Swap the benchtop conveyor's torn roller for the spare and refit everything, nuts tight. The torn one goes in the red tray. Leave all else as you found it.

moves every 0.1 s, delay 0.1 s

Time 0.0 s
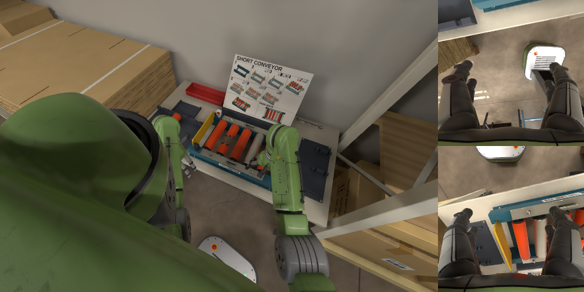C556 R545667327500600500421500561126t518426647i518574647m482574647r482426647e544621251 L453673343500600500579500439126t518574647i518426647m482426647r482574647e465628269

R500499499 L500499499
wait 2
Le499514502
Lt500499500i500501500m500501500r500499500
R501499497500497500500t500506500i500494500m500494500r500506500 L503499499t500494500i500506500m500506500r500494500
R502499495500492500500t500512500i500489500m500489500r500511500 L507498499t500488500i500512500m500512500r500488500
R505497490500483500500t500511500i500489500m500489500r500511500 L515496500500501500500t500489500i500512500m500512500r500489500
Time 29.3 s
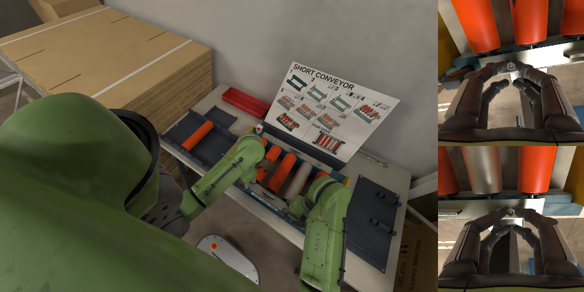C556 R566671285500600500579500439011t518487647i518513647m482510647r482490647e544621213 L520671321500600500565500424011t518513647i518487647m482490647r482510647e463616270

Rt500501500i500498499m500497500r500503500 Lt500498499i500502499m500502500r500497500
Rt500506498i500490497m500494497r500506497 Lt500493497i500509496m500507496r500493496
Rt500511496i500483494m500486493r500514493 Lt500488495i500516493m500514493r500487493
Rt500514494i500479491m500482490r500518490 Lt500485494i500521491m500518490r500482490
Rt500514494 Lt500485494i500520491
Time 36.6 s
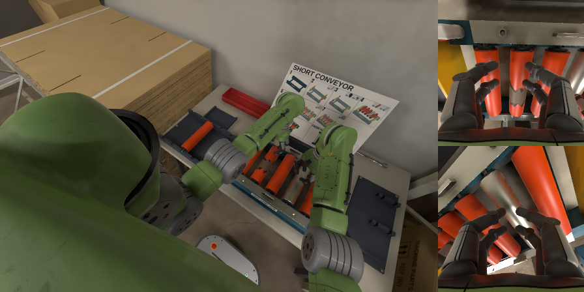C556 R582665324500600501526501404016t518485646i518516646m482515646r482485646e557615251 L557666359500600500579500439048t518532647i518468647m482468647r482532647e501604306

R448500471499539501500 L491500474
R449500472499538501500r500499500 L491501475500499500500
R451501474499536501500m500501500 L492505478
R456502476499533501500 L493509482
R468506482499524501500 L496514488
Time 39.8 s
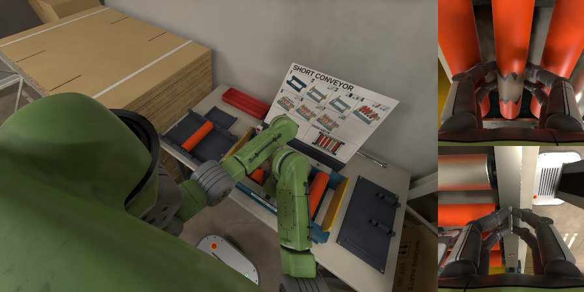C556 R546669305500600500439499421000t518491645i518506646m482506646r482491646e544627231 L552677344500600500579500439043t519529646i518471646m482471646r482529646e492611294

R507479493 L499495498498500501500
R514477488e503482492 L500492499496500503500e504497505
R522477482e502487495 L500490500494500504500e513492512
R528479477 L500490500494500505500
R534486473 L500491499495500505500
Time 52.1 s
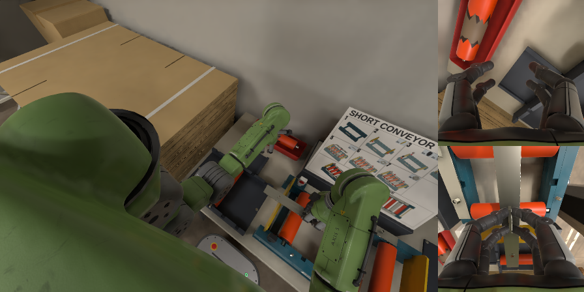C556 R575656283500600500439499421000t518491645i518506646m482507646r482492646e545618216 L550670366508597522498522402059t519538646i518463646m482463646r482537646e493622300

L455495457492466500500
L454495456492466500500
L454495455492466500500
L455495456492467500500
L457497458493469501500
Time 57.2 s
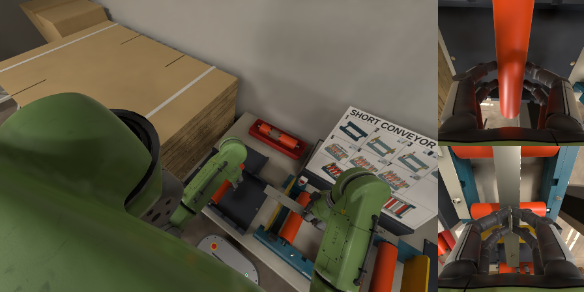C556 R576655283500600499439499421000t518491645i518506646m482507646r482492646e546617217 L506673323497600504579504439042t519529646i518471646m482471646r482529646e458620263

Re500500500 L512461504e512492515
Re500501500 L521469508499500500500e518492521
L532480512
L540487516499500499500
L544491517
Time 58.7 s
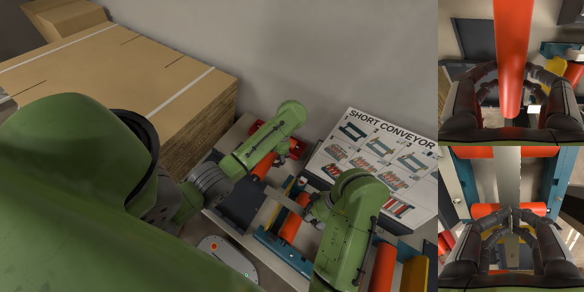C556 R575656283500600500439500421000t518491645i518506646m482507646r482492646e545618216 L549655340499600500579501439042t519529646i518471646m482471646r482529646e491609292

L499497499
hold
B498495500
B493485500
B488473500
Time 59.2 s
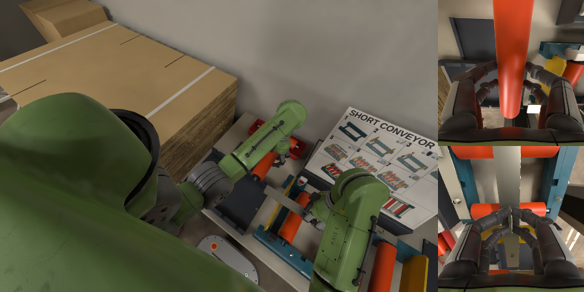C556 R576656282500600499439499421000t518491645i518506646m482507646r482492646e545618216 L550655339500600500579500439042t519529646i518471646m482471646r482529646e491609292

B483462500
B479454500
L502497495 B475446500
B473441500
B472438501
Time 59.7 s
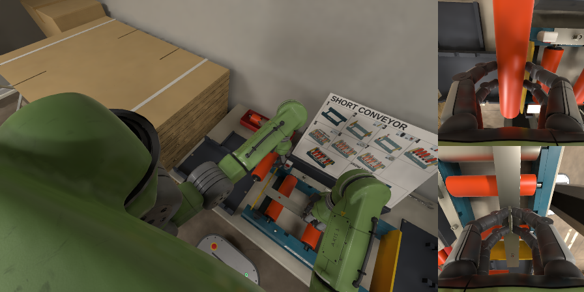C556 R576656282500600500439500421000t518491645i518506646m482507646r482492646e544618219 L550655339500600500579500439042t519529646i518471646m482471646r482529646e489609295

B471438501
B472439500
B474442500
B476447500
B479454500
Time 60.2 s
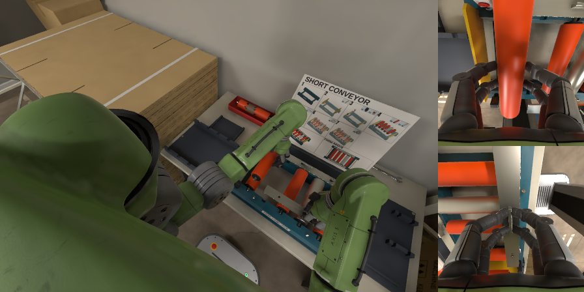C556 R575656283500600500439500421000t518491645i518506646m482507646r482492646e543618220 L549655340500600500579500439042t519529646i518471646m482471646r482529646e489609296

B483464500
B488474500
B493485500
hold
hold
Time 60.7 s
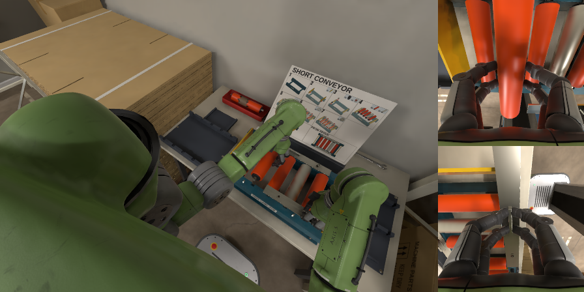C556 R575656284500600500439500421000t518491645i518506646m482507646r482492646e544618219 L549655341500600500579500439042t519529646i518471646m482471646r482529646e490609294

hold
hold
hold
hold
hold
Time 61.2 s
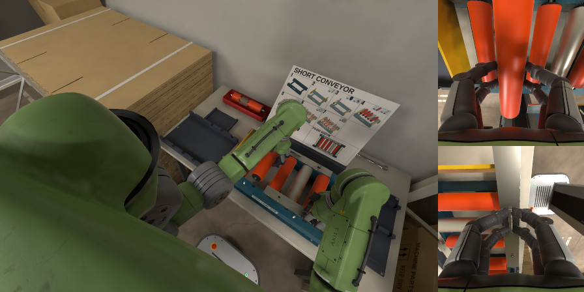C556 R575656282500600499439499421000t518491645i518506646m482507646r482492646e545618216 L550655339500600500579500439042t519529646i518471646m482471646r482529646e491609292

hold
hold
L500505501498500501500
L502513502495500503500
L504523503493500505500
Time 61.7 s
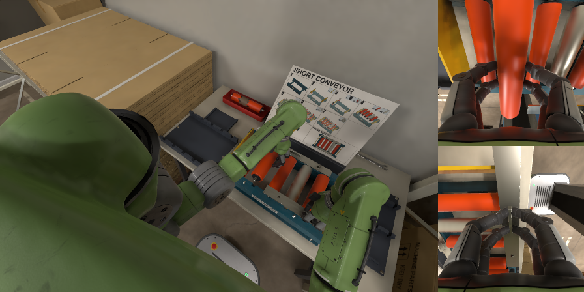C556 R576656283500600500439500421000t518491645i518506646m482507646r482492646e545618216 L550657340499600498579500439042t519529646i518471646m482471646r482529646e491609293

L504528504492500506500
L502526503495500504500
L500520501498500502500
L499513499
L499508499
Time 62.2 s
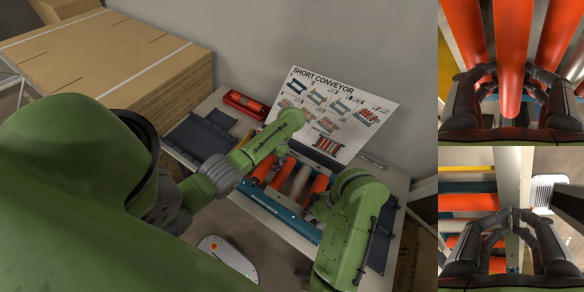C556 R575656282500600499439499421000t518491645i518506646m482507646r482492646e545618216 L551670341491599488579500439042t519529646i518471646m482471646r482529646e497610298

L501503501
L502502503
L502501503
L501502501
L501502501
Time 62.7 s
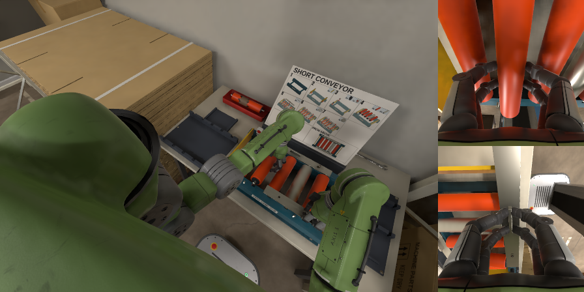C556 R576656283500600500439500421000t518491645i518506646m482507646r482492646e545618217 L552673342491599489579500439042t519529646i518471646m482471646r482529646e498611300

L501502501
L501501503
L502500504500500499500
L501501502501500499500
L499501499502500498500
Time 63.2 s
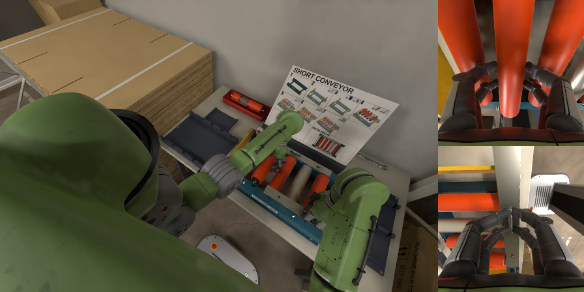C556 R576656283500600499439499421000t518491645i518506646m482507646r482492646e545618216 L553674343492599489579500439042t519529646i518471646m482471646r482529646e498612300

L498502497504500497500
L498503497504500497500
L498504497504500497500
L498504498505500496500
L498504499504500497500
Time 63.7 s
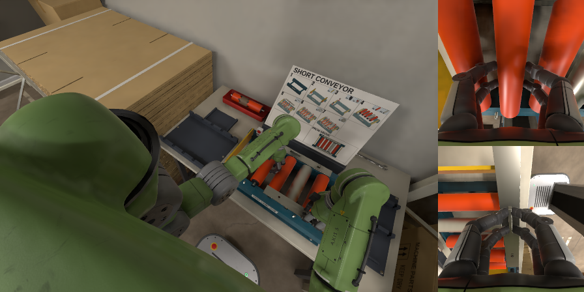C556 R575656283500600500439500421000t518491645i518506646m482507646r482492646e545618216 L552677343497600496579500439042t519529646i518471646m482471646r482529646e495616296

Rt501524487i499461471m499466478r499539471 L499502499503500498500
L499500499
L499499499501500499500
L499499499
hold
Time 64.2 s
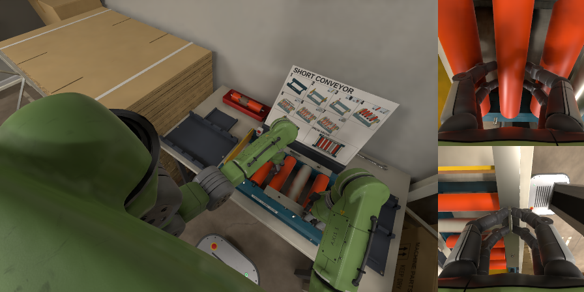C556 R575656283500600500439500421000t519491646i518506646m482507646r482492646e545618216 L552678343501600500579500439042t519529646i518471646m482471646r482529646e492618294

L499500499t500479493i500531489m500531488r500469488
Lt500493499i500511498m500511498r500489498
Lt500501500i500499500m500499500r500501500
Lt500501500i500499500m500499500r500501500
L499501499t500501500i500499500m500499500r500501500
Lt500502500i500499500m500499500r500501500
Lt500503500i500498500m500498500r500502500
Li500497500m500497500r500503500
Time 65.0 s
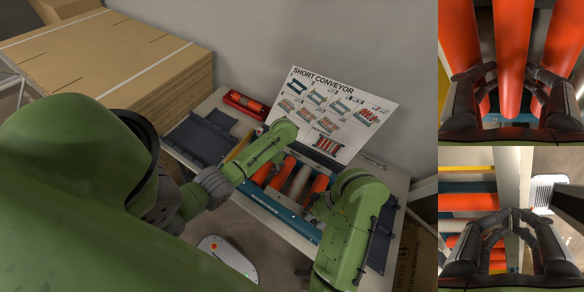C556 R576656283500600500439500421000t519491646i518506646m482507646r482492646e545618217 L552679343501600500579500439048t519532646i518468646m482468646r482532646e492618294

Lt500501500i500498500m500498500r500502500
hold
Li500499500m500499500
R495499502 L499496499t500501500r500501500
R490500506 L499492499
R481501512e500497505 L499485500e501499501
R474502518e500495507 L498481501e501493502
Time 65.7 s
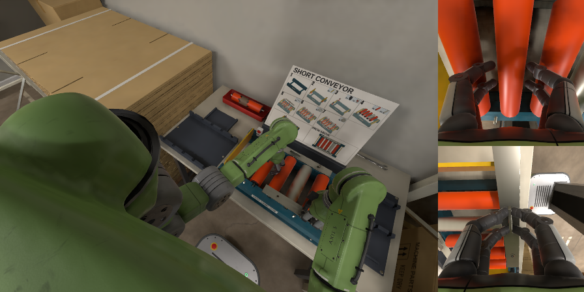C556 R574656284500600500439499421000t519491646i518506646m482507646r482492646e545619217 L552677343501600500579500439053t519535646i518466646m482466646r482535646e492618293

R470503521e500499512 L495480504
R469503522e499501513 L490483506t500498500i500502500m500502500r500498500e500495502
R468504522e499502514 L485488509t500492500i500508500m500508500r500492500
R469504522 L484490511t500488500i500512500m500512500r500488500
R473506519 L486493510499500501500t500488500i500512500m500512500r500488500
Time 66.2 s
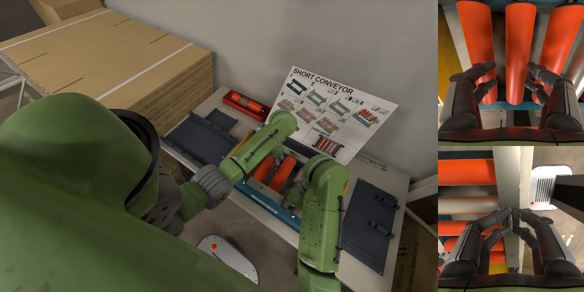C556 R560659295500600499439499421000t519491646i518506646m482507646r482492646e545618223 L549670345501600500579500439049t519532646i518468646m482468646r482533646e491617294

R477507516 L491496506t500489500i500512500m500512500r500488500
R481509513 L495498503t500497499i500504499m500505499r500496499
R485510510 Lt500488496i500517494m500518494r500482494
R490508507501501500500 Lt500497500i500503500m500503500r500497500
R493504504 Lt500495499i500508498m500508498r500492498
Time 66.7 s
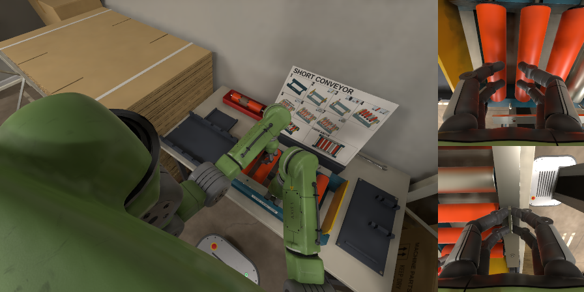C556 R549664303500600499439499421000t519491646i518506646m482507646r482492646e544621229 L545668348500600499579500439017t519517645i518484645m482484645r482516645e490616295

R496501501 Lt500486494i500520491m500519491r500481491
Lt500501501i500500501m500500501r500500501
Lt500495499i500507498m500508498r500492498
Lt500507504i500489505m500490504r500509504
L500499499m500491503
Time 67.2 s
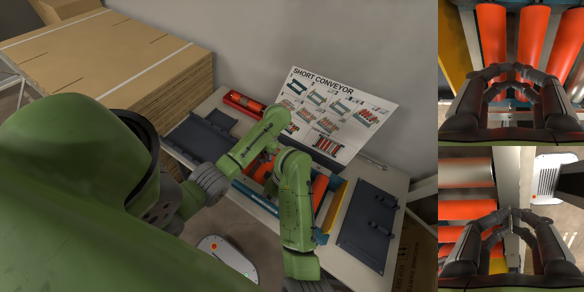C556 R547666304500600500438500421000t519491646i518506646m482507646r482492646e544623230 L545668348500600500579500439000t519510644i518494643m482493644r482507644e490616295

Lt500506502
L500498499
R501499499 L501498498
hold
L500499499
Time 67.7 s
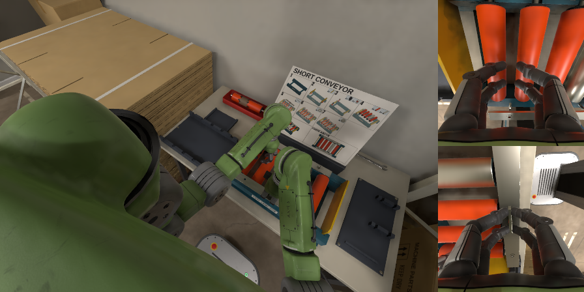C556 R547666304500600500438500421000t519491646i518506646m482507646r482492646e544623230 L545667348500600500579500439015t519515646i518485647m482485646r482515646e490616295

hold
hold
R500501498 Le501506501
R500505497500501500500
R500508496
R501508497500501500500
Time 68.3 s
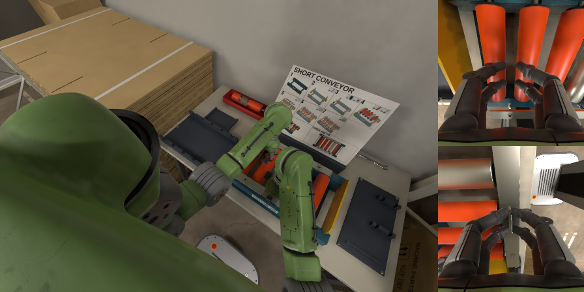C556 R547666304500600500438500421000t519491646i518506646m482507646r482492646e544623230 L545666348500600500579500439015t519515646i518485647m482485646r482515646e490616296

R501508497
R500506499500501500500
R499505499
R499506499
R499509498
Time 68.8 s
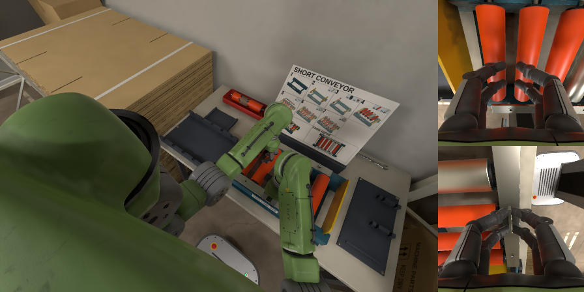C556 R548669304500600500437500422000t519491646i518506646m482507646r482492646e544625229 L545666349500600500579500439015t519515646i518485647m482485646r482515646e490616296

R499512498
R500514498t500526484i500463474m500463474r500537475
R500515498
hold
R499515498
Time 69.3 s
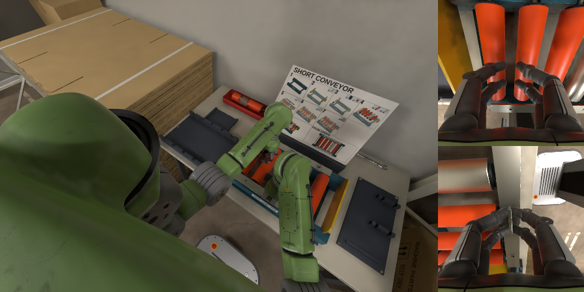C556 R548670305500600501437501422000t519491645i518506645m482507646r482492645e544625230 L546666349500600500579500439015t519515646i518485647m482485646r482515646e491616297

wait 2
R500509498
R499504498
R499500498
R499497498
R498495499
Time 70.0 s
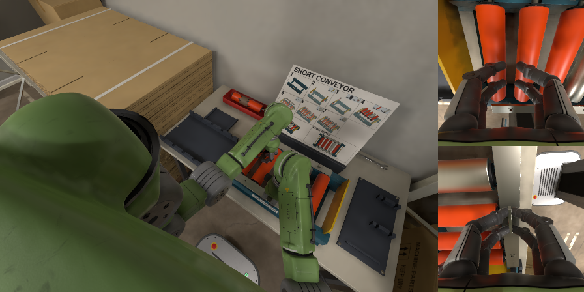C556 R548669304500600500437500422000t519491645i518506645m482507646r482492645e544625229 L545666349500600500579500439015t519515646i518485647m482485646r482515646e491616296

R497495500
hold
R499498499
hold
hold
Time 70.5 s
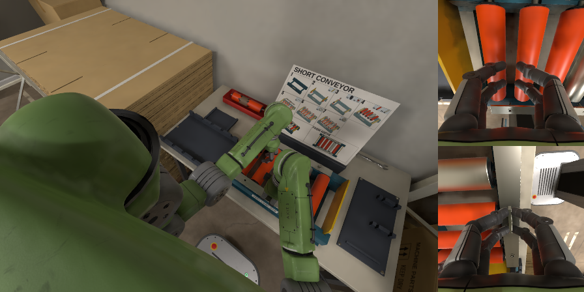C556 R547668304500600499437500422000t519491645i518506646m482507646r482492646e544624229 L545666348500600500579500439015t519515646i518485647m482485646r482515646e490616296

hold
hold
R500500499
R500501499500499500500
R500503499
R500504499
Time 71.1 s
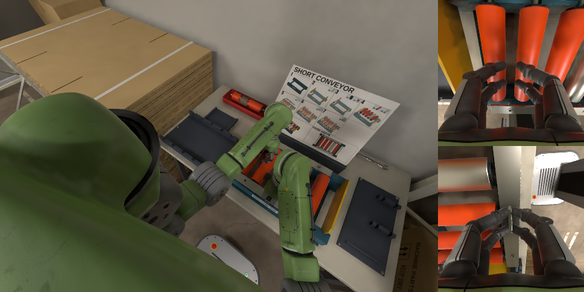C556 R547669304500600499437499422000t519491645i518506646m482507646r482492646e544624229 L545666348500600500579500439015t519515646i518485647m482485646r482515646e490616296

R499505499
R500506498
R500505499
R500504499
R500505499
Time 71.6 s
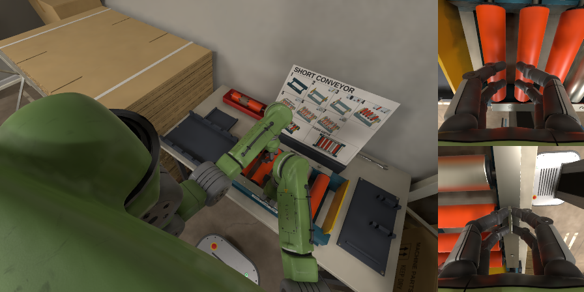C556 R547672304500600499438499422000t519491645i518506646m482507646r482492646e544626229 L545666348500600500579500439015t519515646i518485647m482485646r482515646e490616296

R500504499
R500502499
hold
R500500498
hold
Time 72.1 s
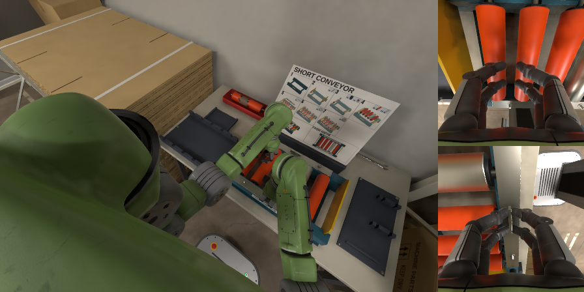C556 R547674304500600499438499422000t519491645i518506646m482507646r482492646e544627229 L545666348500600500579500439015t519515646i518485647m482485646r482515646e490616296

Rt500524486i500464475m500465476r500537475
Rt500512494i500481490m500482490r500519490
Rt500499500i500499500m500499500r500501500
R500501498i500501500m500501500r500499500
Rt500499500i500501500m500501500r500499500
R500501499t500499500i500502500m500502500r500499500
Rt500498500i500503500m500503500r500498500
Rt500497500r500497500
Rt500498500m500503500
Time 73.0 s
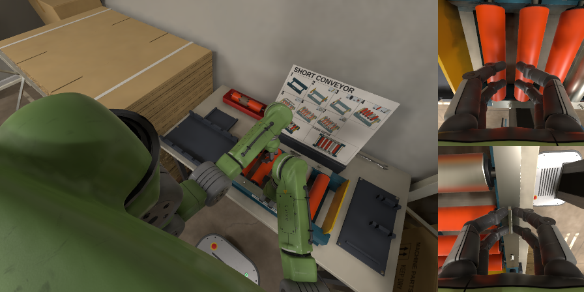C556 R547674304500600499438499422007t518487646i518510646m482510646r482488646e544627229 L545666348500600500579500439015t519515646i518485647m482485646r482515646e490616296

Rt500501500r500497500
Rm500502500
R499498499 L500500500
R500494499 L502500502
R502489500501498500500i500501500 L505499507
R506485503501495500500r500501500 L509499511
R517485509500487500500t500499500i500503500m500502500r500500501 L511499514
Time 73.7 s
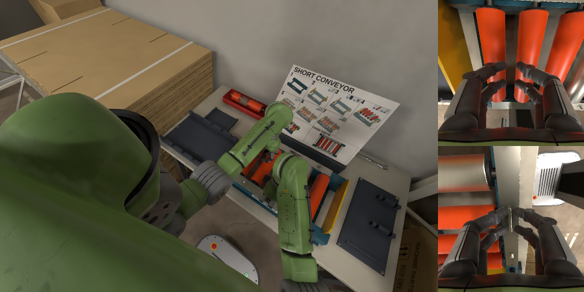C556 R547672304500600500438500421008t518487646i518511646m482513646r482485646e544626229 L546666350500600499579500439015t519515646i518485647m482485646r482515646e492615297

R532489517500477500500t500498500i500503500 L512500515
R543494523500468500500i500503500r500499500 L512500516
R549498526500463500500t500498501 L512500516
R551499527501461499500m500501501r500499500 L512499516
R552499527501461499500 L512499516
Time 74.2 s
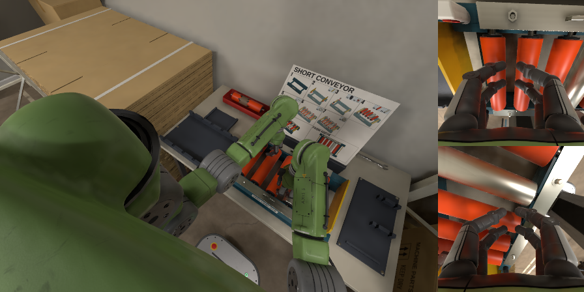C556 R564667313499600499477499403014t518485646i518515646m482515646r482485646e549619239 L553666358500600499579500439015t519515646i518485647m482485646r482515646e498612304

R552499527501461500500 L512499515
R552498528501460500500 L512499515
R552499528502460500500 L512500515
R553499528502460499500 L511500515
R547501524502464499500 L510502512
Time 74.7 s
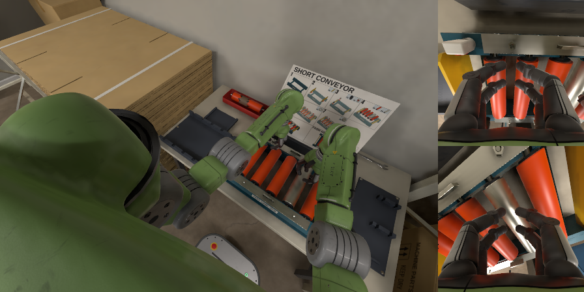C556 R588667326499600499539499408015t518484647i518515646m482516647r482485647e562610256 L558667365500600499579500439015t519515646i518485647m482485646r482515646e505607312

R537502519502471499500 L507504509
R523504512501482499500 L504506505
R510504505501491499500 L501505501
R502503501 L500503499
hold
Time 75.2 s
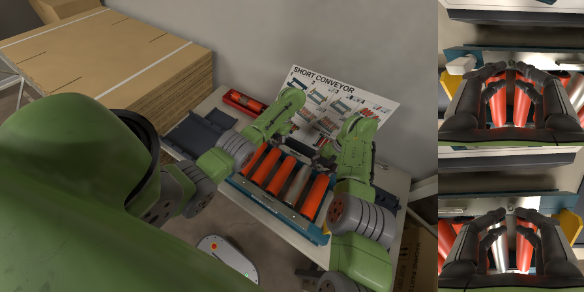C556 R607669335499600499579500439015t518484647i518515646m482516647r482485647e572601267 L562669371500600499579500439015t519515646i518485647m482485646r482515646e508604315

hold
L499499499
R499500499
R499501499 L499501499
R499504498 L499504498501499500500
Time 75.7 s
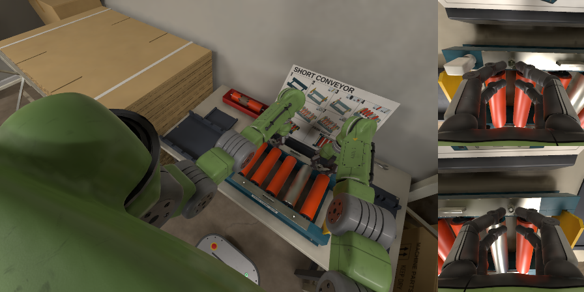C556 R608670336500600500579500439015t518484647i518515646m482516647r482485647e572601267 L562670371500600500579500439015t519515646i518485647m482485646r482515646e508605315

R499506497501500500500 L499506498
R499507497 L499507498
R499505498 L499505498500499500500
hold
hold
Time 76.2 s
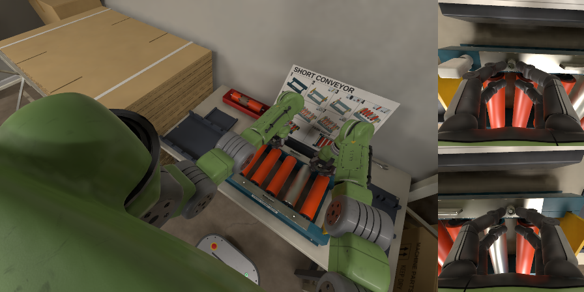C556 R608673335500600500579500439015t518484647i518515646m482514647r482485646e572603267 L562673371500600500580500440015t519515646i518485647m482485646r482515646e508606315

Rt500501500m500499500 Li500501500
Rt500506500i500496500m500495500r500504500 Lt500495500i500505500m500504500r500496500
hold
Rt500506500i500496500m500495500r500504500 Lt500495500i500505500m500505500r500496500
Rt500500499i500501500m500495500r500504500 Lt500501499i500500499m500505500r500496500
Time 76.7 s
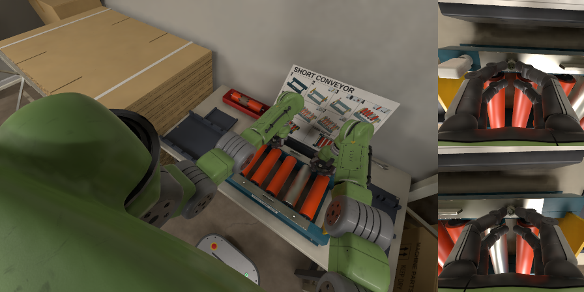C556 R608673335500600500579500439010t518488648i518514647m482510647r482488646e572603267 L562673371500600500580500440010t519513647i518487647m482488646r482512646e508606315

Rm500495500r500504500 Lt500501499i500500499m500505500r500496500
Rm500496500r500504500 Lm500505500r500496500
R500499499r500505500 Lm500505500r500496500
Rt500504499i500494498m500495498r500504498 Li500502500m500501500r500499500
Rt500509496i500487495m500487493r500511494 Lt500494498i500510496m500508496r500492496
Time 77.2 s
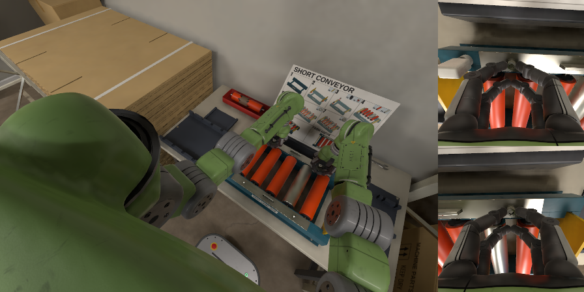C556 R608673335500600500579500439012t518487647i518515647m482506647r482493647e572603266 L562673371500600500580500440012t519514646i518486647m482494647r482508647e508606315

Rt500514494i500481491m500481489r500517490 Lt500489496i500517493m500515492r500485492
Ri500481491m500481489r500518490 Lt500486494i500519491m500518490r500482490
Rt500513494
Ri500482492r500517491 Lm500518490r500482491
R499498499 L499498499i500519491
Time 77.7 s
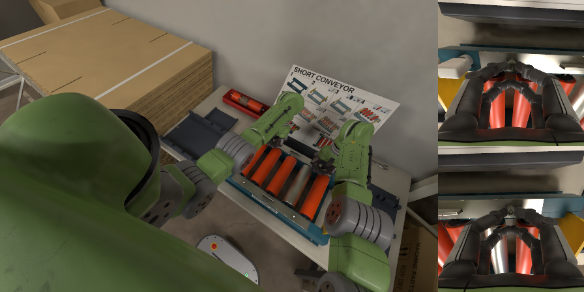C556 R608673335500600500579500439008t518489646i518512646m482504646r482494645e572603266 L562673371500600500580500440008t519512646i518489646m482495646r482506645e508606315

R499497499 L499497499
R499497498 L499497499
R500497498 L499496499
R500495499 L499495498
R497493496500499500500 L497493495
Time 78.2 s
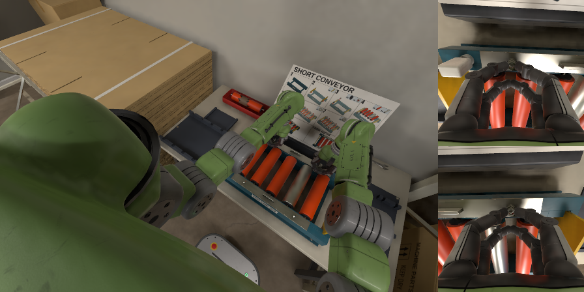C556 R608672335500600500579500439008t518489646i518512646m482504646r482494645e572603266 L562672371500600500580500440008t519513646i518489646m482495646r482506645e508606315

R493490490500498500500 L493491490
R485492479500497500500 L485491481
R476494468500496500500 L476494469
R470498460500494500500 L470497460500499500500
R468499457499493500500 L468499457
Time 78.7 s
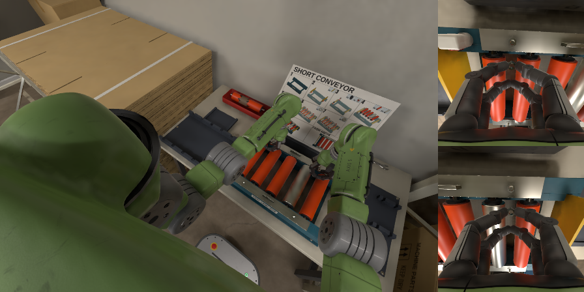C556 R601669326500600501582500443008t518489646i518512646m482504646r482494645e566607258 L555669361500600501580500440008t519512646i518489646m482495646r482506645e501610308

R468501457499494500500 L468500458e470519467
R469501457499494501500 L468501459499499501500
R469502457499493501500 L468502458
R468501456498493501500 L467502456499499501500
R468501456498493500500 L467501457499499501500
